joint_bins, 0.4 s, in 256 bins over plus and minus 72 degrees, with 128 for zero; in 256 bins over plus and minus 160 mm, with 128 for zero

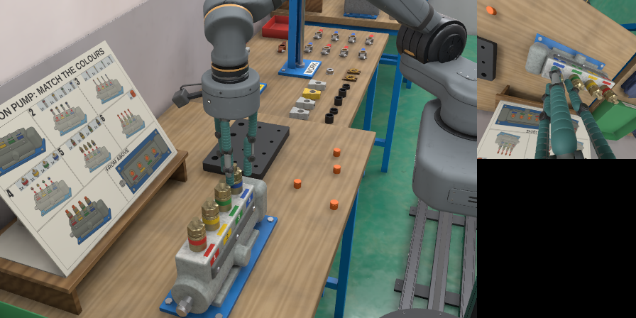R joints 48 -92 41 76 -21 74 141, 481 191 938, 0 0 -100, -89 46 0, 37. Torso joints 738. Base. Camera 182 950 1512, 30 -78 -56, -94 -34 -3

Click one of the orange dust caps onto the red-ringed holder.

128 131 115 135 126 135 92 59 128 128 128 128
